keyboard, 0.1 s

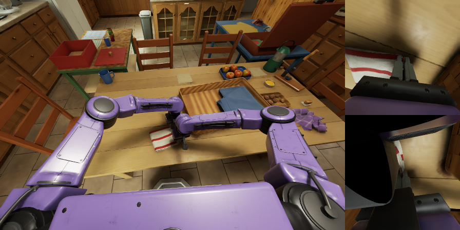R 37 673 278, -10 99 2, 95 9 30, 5. L 0 674 373, -7 99 -8, 95 9 29, 8. Base. Camera 689, 0 82 57, 100 0 0

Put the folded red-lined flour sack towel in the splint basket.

R> a1 r7 j1 x2 L> a1 r7 j1 x2
